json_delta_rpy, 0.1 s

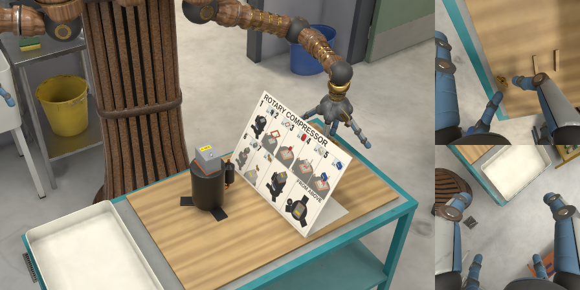R 532 -512 444, 25 13 -96, 37 -93 -3, 195, tips 0 -110 179, 109 0 179, 0 109 179, -109 0 179. L 445 641 48, -1 0 -100, 71 -70 0, 35, tips 0 27 179, 144 0 159, 0 -28 179, -143 0 160. Base. Camera 1860 -166 1359, -73 19 -65, 26 97 -1

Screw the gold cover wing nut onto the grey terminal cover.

{"left": {"position": {"x": 0.1, "y": 0.5, "z": -3.5}, "grip": 0.16, "thumb": {"thumb_x": 0.0, "thumb_y": -0.7, "thumb_z": 2.0}, "middle": {"middle_x": 0.0, "middle_y": -0.5, "middle_z": 2.9}}}
